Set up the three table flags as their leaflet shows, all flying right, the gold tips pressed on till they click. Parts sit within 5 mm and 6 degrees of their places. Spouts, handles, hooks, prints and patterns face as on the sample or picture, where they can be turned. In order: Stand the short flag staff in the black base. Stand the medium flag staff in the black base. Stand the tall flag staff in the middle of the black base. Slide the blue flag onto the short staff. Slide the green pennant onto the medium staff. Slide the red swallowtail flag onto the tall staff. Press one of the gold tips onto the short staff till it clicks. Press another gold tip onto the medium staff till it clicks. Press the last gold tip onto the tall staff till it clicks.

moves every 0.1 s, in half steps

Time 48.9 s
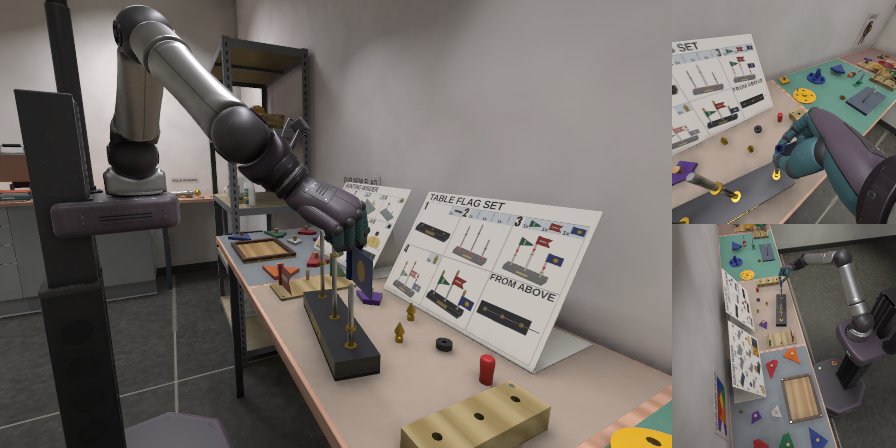C512 R505536380525586544587500451004t516533624i516558625m507545563r490543556l478542551e411446418

hold
R498500501
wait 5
R497498503
hold
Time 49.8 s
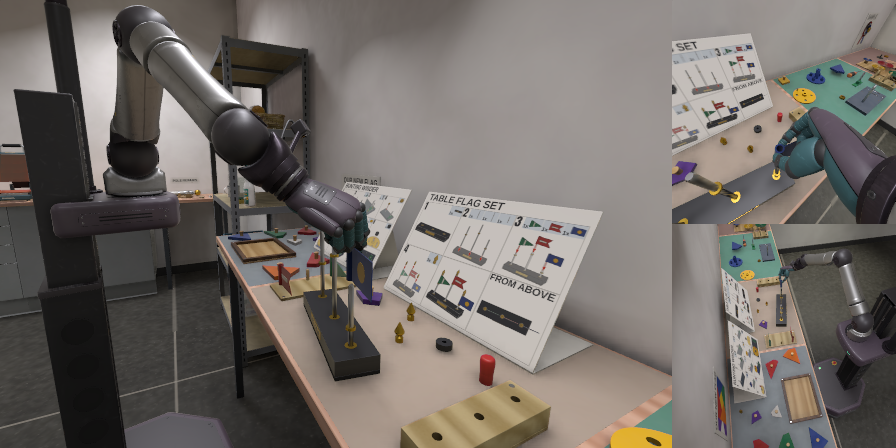C512 R505537380525586544587500450004t516533624i516558625m507545563r490543556l478542551e411446418

hold
hold
R500504500
R500508500496500499500
R500510500
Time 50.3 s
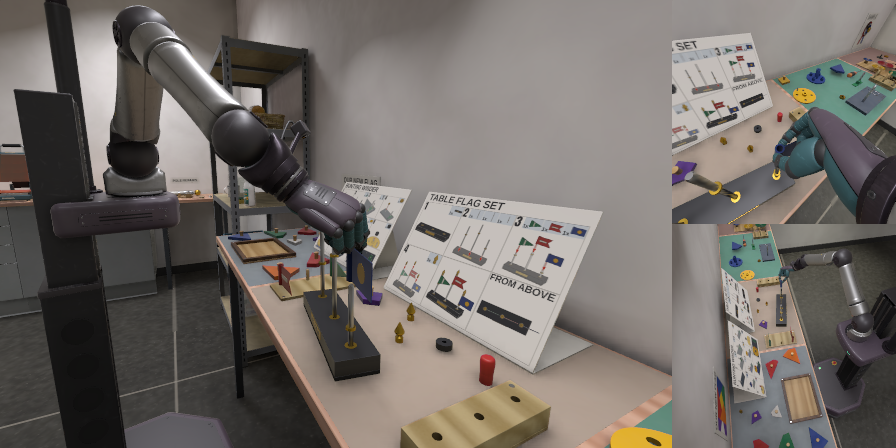C512 R505537380525586544587500450004t516533624i516558625m507545563r490543556l478542551e412446418

R498510501
R498510501
R498508501
hold
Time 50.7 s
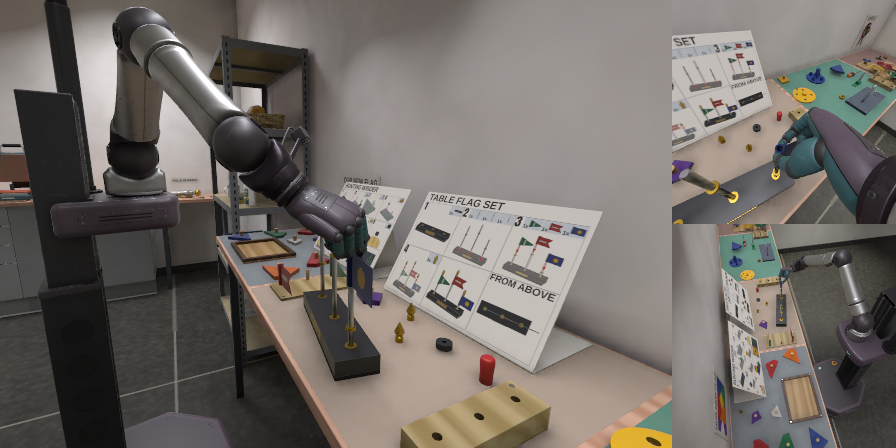C512 R505539380526587543587499450004t516533624i516558625m507545563r490543556l478542551e412447418

hold
R498500501
hold
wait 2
R500514502
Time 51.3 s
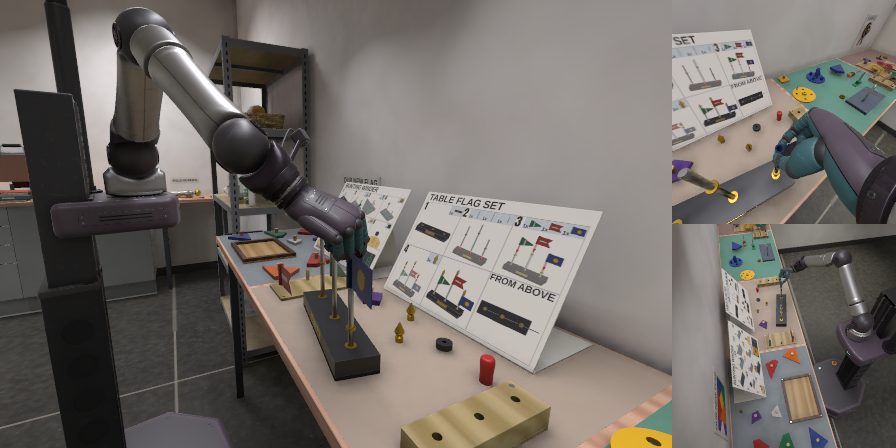C512 R505540380526587543587499450004t516533624i516558625m507545563r490543556l478542551e412447417

R500532502
R500548502e503530478
R498554500e504534474
R498554500e504534476
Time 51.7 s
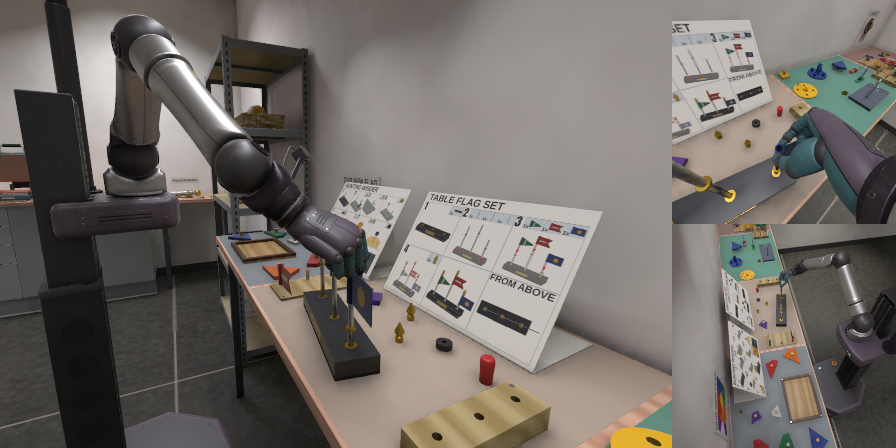C512 R505548380525587543587499450004t516533624i516558625m507545563r490543556l478542551e412451415

R498554501e506534477
R498550501e505534479
R498544501e504530483
R498530501e503522488
